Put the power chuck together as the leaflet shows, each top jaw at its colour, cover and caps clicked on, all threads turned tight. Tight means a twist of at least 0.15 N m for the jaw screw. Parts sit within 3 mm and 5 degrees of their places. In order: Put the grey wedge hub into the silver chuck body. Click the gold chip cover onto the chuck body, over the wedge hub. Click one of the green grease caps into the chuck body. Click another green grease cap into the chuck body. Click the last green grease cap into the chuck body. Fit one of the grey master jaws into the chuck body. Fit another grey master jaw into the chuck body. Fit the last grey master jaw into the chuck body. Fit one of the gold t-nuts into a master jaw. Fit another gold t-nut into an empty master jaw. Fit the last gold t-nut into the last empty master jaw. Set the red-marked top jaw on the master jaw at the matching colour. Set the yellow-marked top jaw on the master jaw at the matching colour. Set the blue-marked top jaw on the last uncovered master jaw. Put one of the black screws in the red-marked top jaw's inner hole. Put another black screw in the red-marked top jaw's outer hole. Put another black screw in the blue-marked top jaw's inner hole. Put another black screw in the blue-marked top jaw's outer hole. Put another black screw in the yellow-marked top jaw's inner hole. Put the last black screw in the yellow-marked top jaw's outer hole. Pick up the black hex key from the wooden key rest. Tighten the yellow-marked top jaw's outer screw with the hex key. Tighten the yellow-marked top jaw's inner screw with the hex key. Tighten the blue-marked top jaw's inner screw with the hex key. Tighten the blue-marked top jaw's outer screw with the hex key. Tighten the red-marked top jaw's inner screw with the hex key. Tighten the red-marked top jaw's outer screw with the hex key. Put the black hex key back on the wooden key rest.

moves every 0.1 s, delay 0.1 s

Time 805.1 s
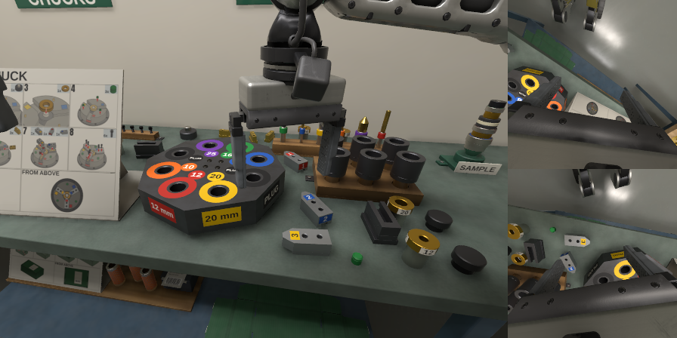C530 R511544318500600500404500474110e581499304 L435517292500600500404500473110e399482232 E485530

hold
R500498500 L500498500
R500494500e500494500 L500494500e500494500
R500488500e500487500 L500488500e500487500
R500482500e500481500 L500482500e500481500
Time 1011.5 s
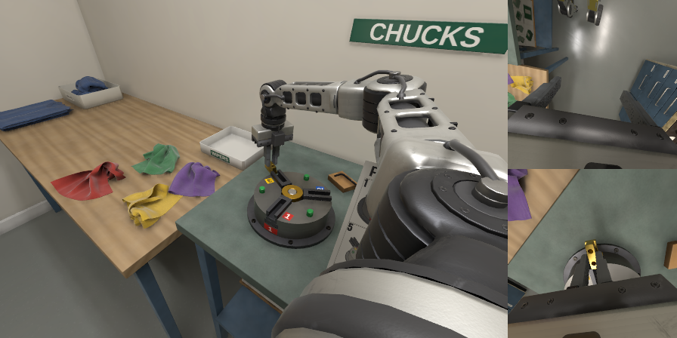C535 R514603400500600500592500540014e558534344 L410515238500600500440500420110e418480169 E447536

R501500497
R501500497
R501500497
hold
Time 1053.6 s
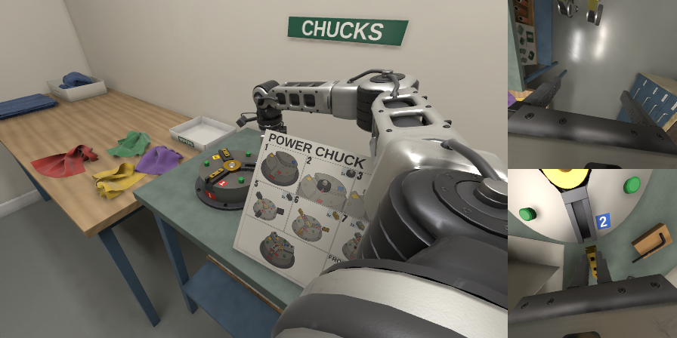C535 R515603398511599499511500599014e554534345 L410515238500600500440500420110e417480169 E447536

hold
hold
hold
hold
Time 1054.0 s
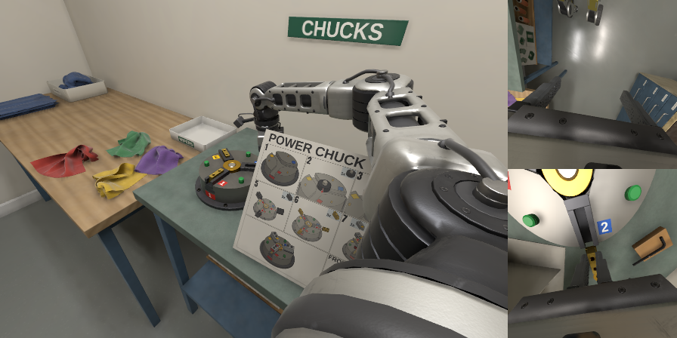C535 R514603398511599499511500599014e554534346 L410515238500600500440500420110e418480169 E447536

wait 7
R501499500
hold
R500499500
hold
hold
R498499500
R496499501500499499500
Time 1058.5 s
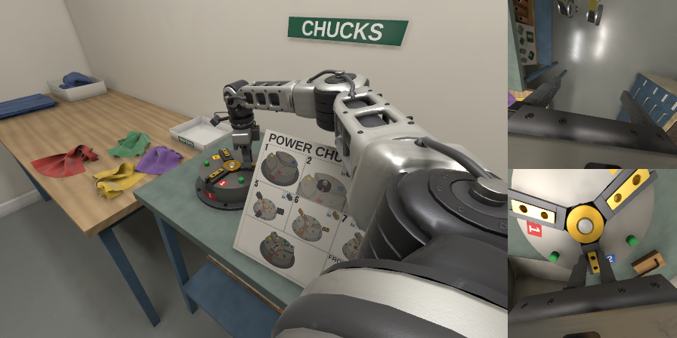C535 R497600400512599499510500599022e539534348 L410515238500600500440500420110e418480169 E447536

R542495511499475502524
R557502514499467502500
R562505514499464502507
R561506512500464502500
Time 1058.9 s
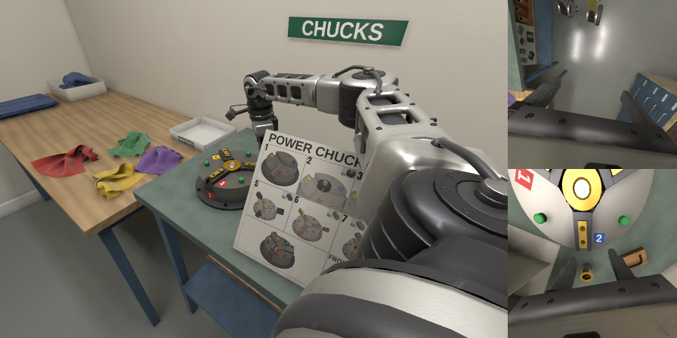C535 R512598404509600501479501598057e550533347 L410515238500600500440500420110e417480169 E447536

R555505510500466501500
R542504508500474500500
R527503505500483500500
R513501502500491500500
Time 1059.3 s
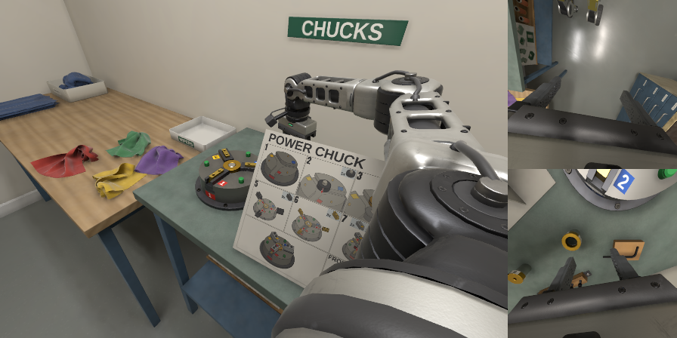C535 R535600409506600505437500578064e563535342 L410515238500600500440500420110e417480169 E447536

R504500501
hold
hold
hold
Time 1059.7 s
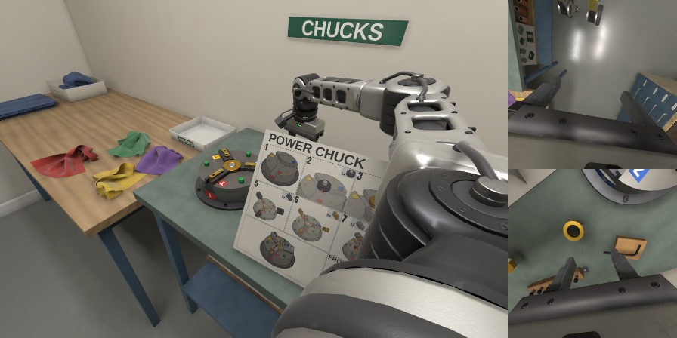C535 R538600410505600505431500572064e564535342 L410515238500600500440500420110e418480169 E447536

hold
B497500500
B490500500
B479500500
B467500500
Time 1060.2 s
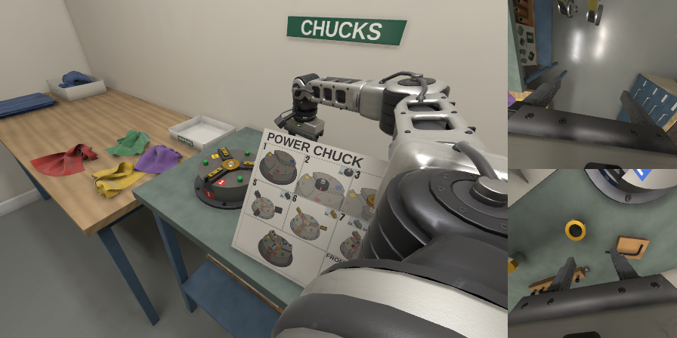C535 R538600409506600505431500572064e564535342 L410516238500600500440500420110e417480169 E447536

B457500500
B448500500
B441500501
B437500501
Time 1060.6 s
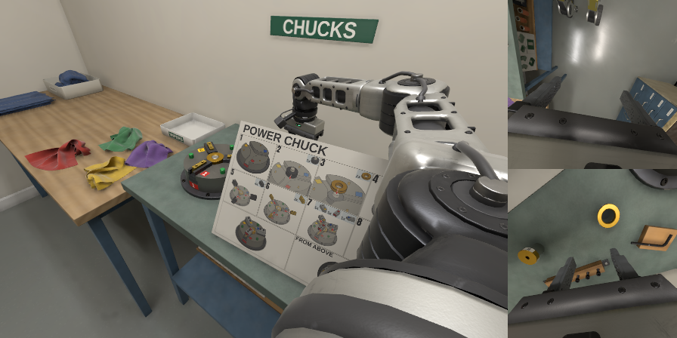C535 R538600409506600505431500572064e562535344 L410516238500600500440500420110e415480171 E447536

B434500500
B433500500
B434500500
B437500500
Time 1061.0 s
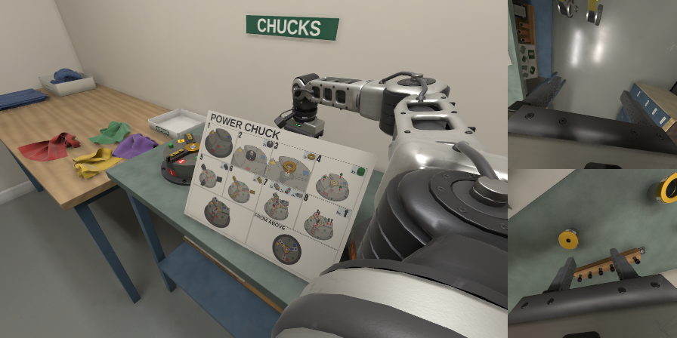C535 R538600410505600505431500572064e564535342 L410515238500600500440500420110e417480169 E447536

B441500500
B448500501
B457500501
B467500500
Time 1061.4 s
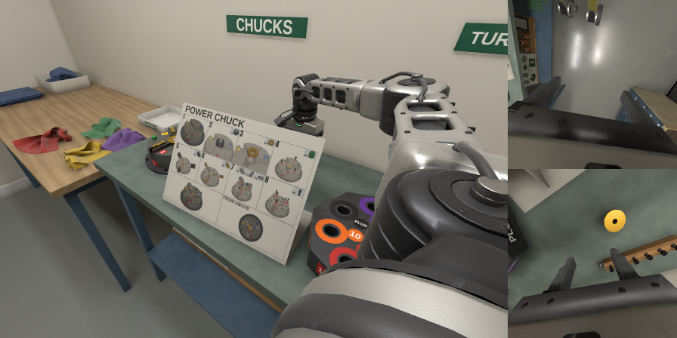C535 R538600410505600505431500572064e562535343 L410515238500600500440500420110e415480171 E447536

B477500500
B488500500
B494500500
B490500500
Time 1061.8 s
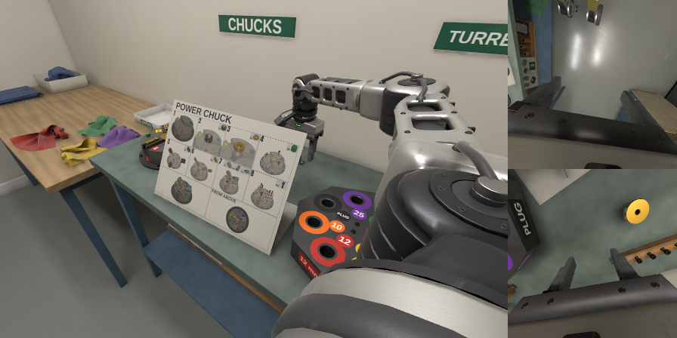C535 R538600410505600505431500572064e564535342 L410515238500600500440500420110e418480169 E447536

B478500500
B466500500
B455500500
B447500501
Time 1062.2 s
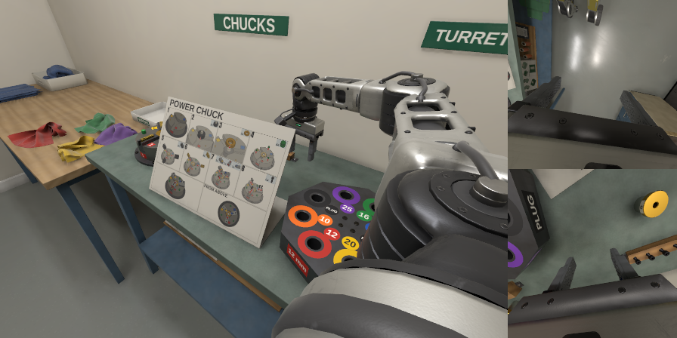C535 R538600410506600505431500572064e563535343 L410515238500600500440500420110e416480171 E447536

B440500501
B436500501
B434500501
B433500501
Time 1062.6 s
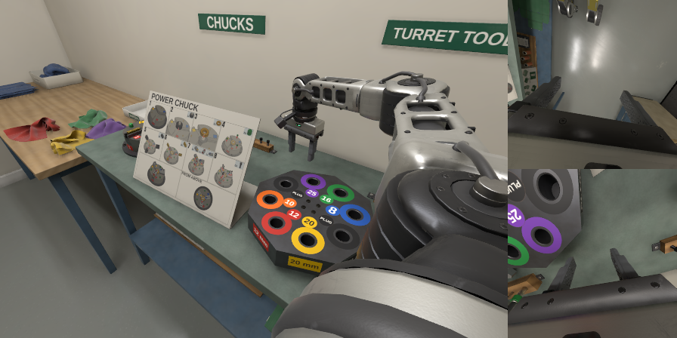C535 R538600410505600505431500572064e562535344 L410515238500600500440500420110e415480171 E447536

B434500501
B437500501
B443500500
B450500500
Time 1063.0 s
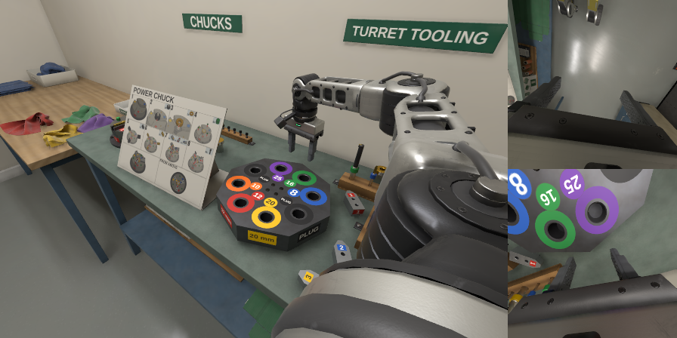C535 R538600410505600505431500572064e562535344 L410515238500600500440500420110e415480171 E447536

B459500500
B468500501
B479500501
B491500500
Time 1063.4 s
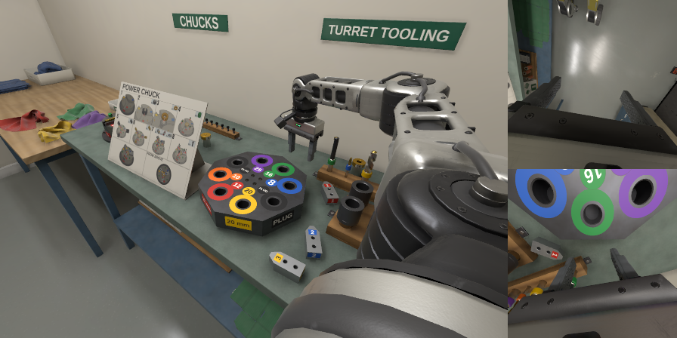C535 R538600410505600505431500572064e563535343 L410515238500600500440500420110e416480170 E447536

hold
hold
hold
hold
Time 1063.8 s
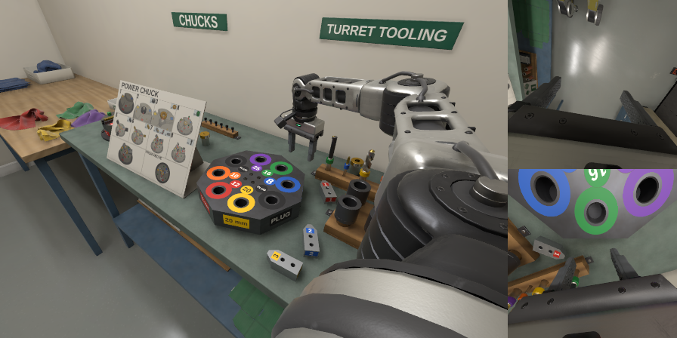C535 R538600409505600505431500572064e565535342 L410516238500600500440500420110e418480169 E447536

hold
hold
R505501495500494500500
R510501489500487500500
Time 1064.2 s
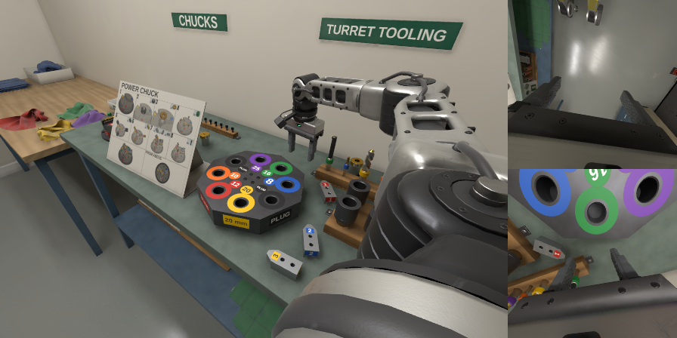C535 R538600409505600505430500572064e564535342 L410515238500600500440500420110e418480169 E447536

R518502482501478500500
R522503476501471500500
R526504471501467500500
R526505470502466500500
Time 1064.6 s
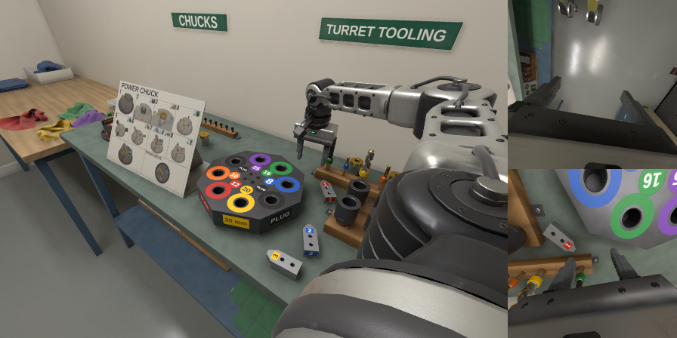C535 R548602399503600509407499537064e580535332 L410515238500600500440500420110e418480169 E447536

R524514472502468499500
R519523477502473499500e520501478
R513524484501482499500e511502486
R507519491500490499500e505502494 Le501500500
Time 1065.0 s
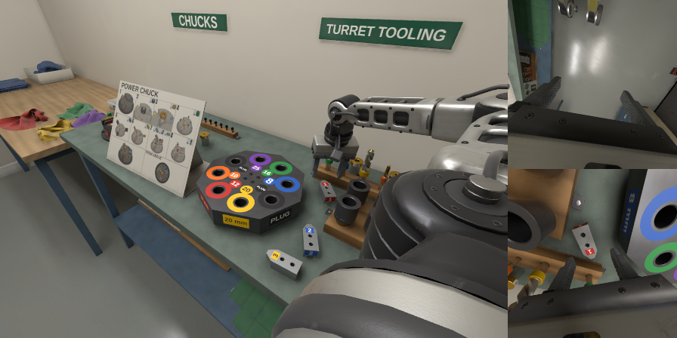C535 R556608390500599512400500501064e589534324 L410515238500600500440500420110e418479169 E447536

R503510496
R501503499500499500500
hold
hold
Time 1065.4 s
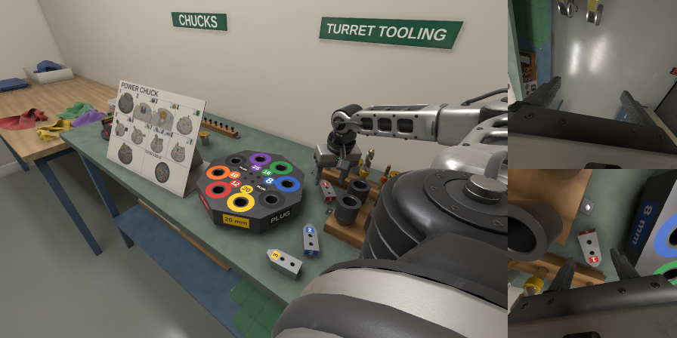C535 R557612388500599512400500495064e590534322 L410515238500600500440500420110e418479169 E447536

R500500501
hold
hold
hold
R500500506
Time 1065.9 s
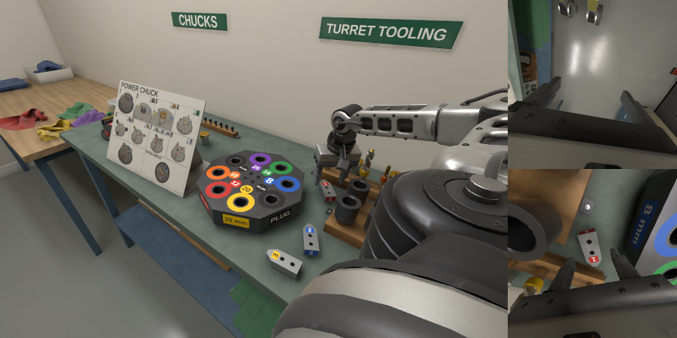C535 R557612388500599512400500495064e590534322 L410515238500600500440500420110e418479169 E447536

R501499511
R500499509
hold
hold
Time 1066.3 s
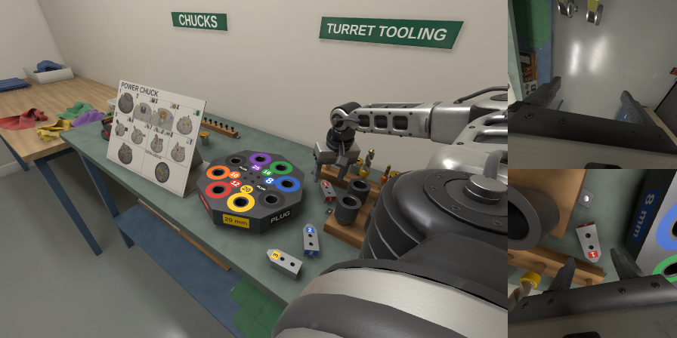C535 R557611392500599512400500495064e588535324 L410515238500600500440500420110e418479169 E447536

hold
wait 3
R500507499500500500488
R500514499
R500517500
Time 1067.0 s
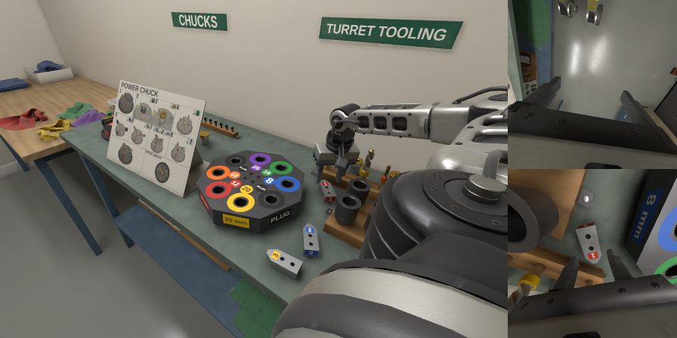C535 R557613391500599512400500495052e588535324 L410515238500600500440500420110e418479169 E447536

R500517500
R501515499
R501512500
R500507500
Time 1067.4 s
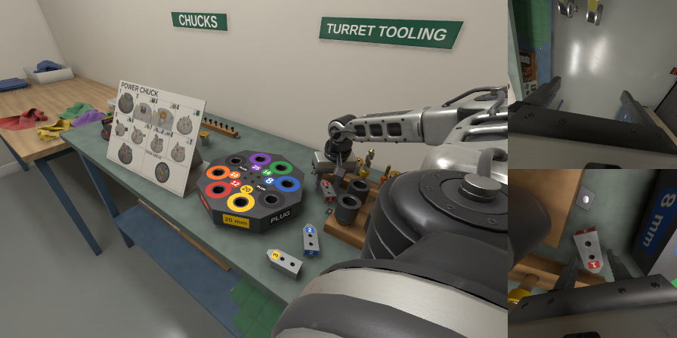C535 R557621391500599512400500495052e586535326 L410515238500600500440500420110e418479169 E447536

hold
hold
R500500500500500500460
R500500500500500500460
R500500500500500500460
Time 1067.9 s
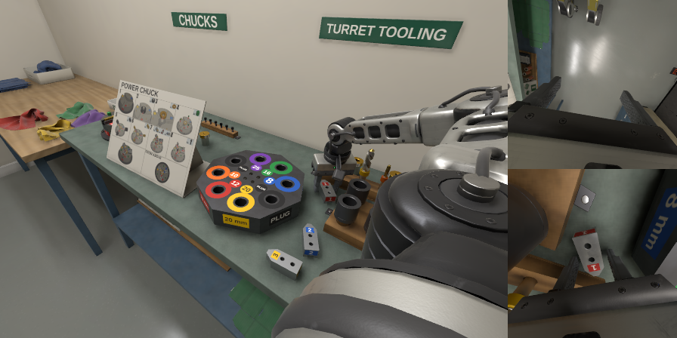C535 R557621391500599512400500495036e586535327 L410515238500600500440500420110e418479169 E447536

R500500500500500500490
R500500500500500500490
R500500500500500500490
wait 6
R500501500
R499501500
hold
hold
R500492500
R500481500
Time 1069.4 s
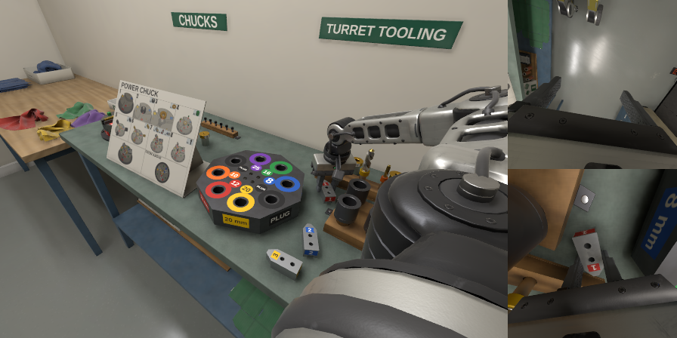C535 R557621391500599512400500495034e586535327 L410515238500600500440500420110e418479169 E447536

R499466501
R496456504500501500500
R485458515500506500500
R473467529499511500500
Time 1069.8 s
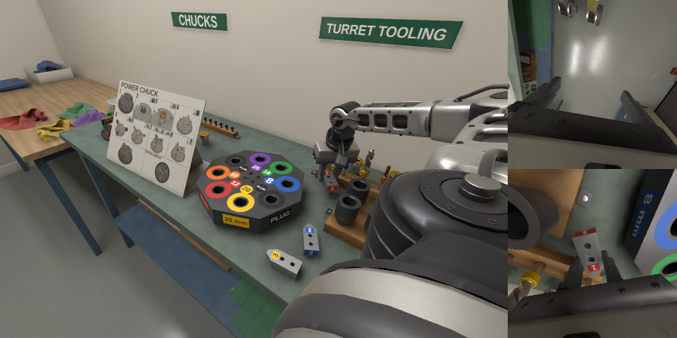C535 R556608392500599512400500496034e588534324 L410515238500600500440500420110e418479169 E447536

R463478537499514500500
R460487538500515500500
R462494535501514500500e454500531
R466497531501512500500e453497526 Le499498499
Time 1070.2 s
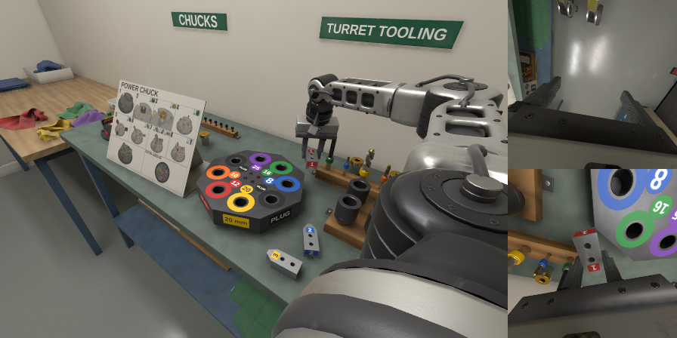C535 R543598406502599511401500515034e574534336 L410515238500600500440500420110e418479169 E447536

R474499523501509500500
R483499516501506500500
R493500507500503500500
hold
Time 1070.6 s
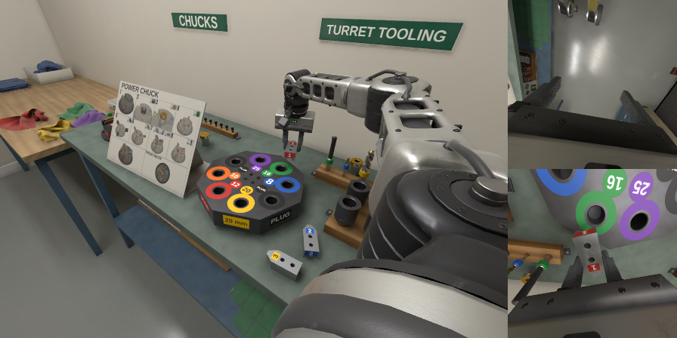C535 R531598416503599511404500529034e558535344 L410516238500600500440500420110e418480169 E447536

hold
hold
R500500500 B503500500
B511500500
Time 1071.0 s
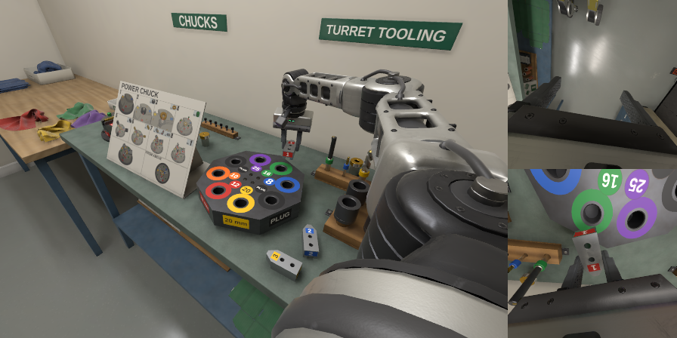C535 R530598417503599511404500529034e557535345 L410516238500600500440500420110e418480169 E447536

B522500500
B534500500
B544500501
B553500501
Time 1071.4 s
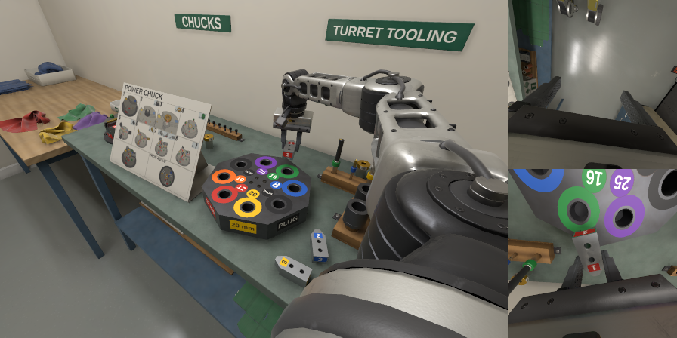C535 R530598417503599511404500529034e556535345 L410516238500600500440500420110e417480169 E447536

B559500500
B564500500
B566500501
B566500501
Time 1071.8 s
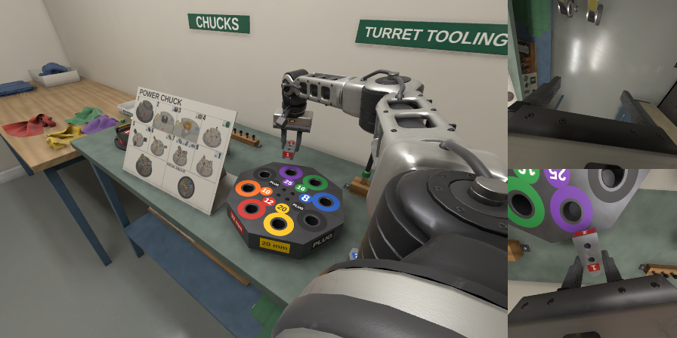C535 R530598417503599511404500529034e557535345 L410516238500600500440500420110e418480169 E447536

B564500500
B560500500
B554500501
B546500501
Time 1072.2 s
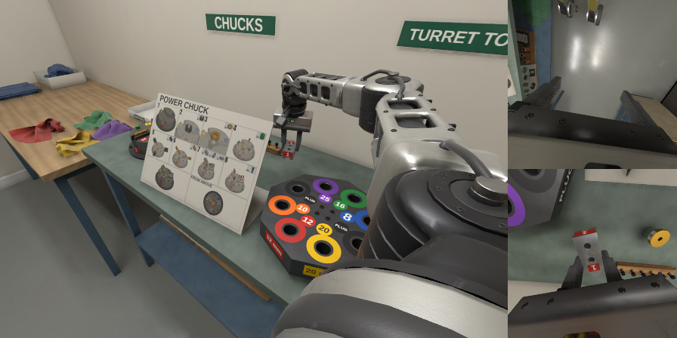C535 R531598416503599511404500529034e555535346 L410516238500600500440500420110e416480170 E447536

B536500500
B526500500
B514500500
B507500500
